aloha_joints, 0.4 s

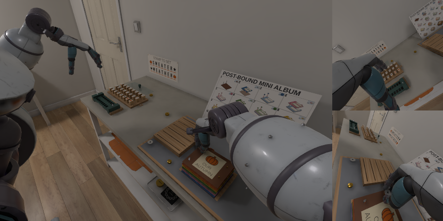R joints 146 56 -110 121 87 -44 17, 677 -105 874, 1 3 -100, 63 78 2, 13, tips 20 41 152, 34 73 154, 8 75 154. L joints 10 77 71 125 89 -98 23, 490 527 1083, 0 0 -100, -100 0 0, 119, tips 21 14 152, 30 -130 154, 6 -130 154. Torso joints 265. Base. Camera 279 -374 1353, 53 65 -55, 76 -65 -3
[0.176, 1.352, 1.236, 2.176, 1.556, -1.718, 0.402, 1.00, 0.021, 0.014, 0.152, 0.030, -0.130, 0.154, 0.006, -0.130, 0.154, 2.548, 0.970, -1.923, 2.110, 1.518, -0.759, 0.297, 0.11, 0.020, 0.041, 0.152, 0.034, 0.073, 0.154, 0.008, 0.075, 0.154, 0.265, 0.000, 0.000, 0.000]

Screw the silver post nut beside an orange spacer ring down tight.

[0.172, 1.347, 1.232, 2.179, 1.551, -1.713, 0.401, 1.00, 0.021, 0.014, 0.152, 0.030, -0.130, 0.154, 0.006, -0.130, 0.154, 2.538, 0.924, -1.906, 2.229, 1.072, -1.022, 1.127, 0.00, 0.024, 0.061, 0.146, 0.032, 0.063, 0.150, 0.008, 0.064, 0.149, 0.268, 0.000, 0.000, 0.000]
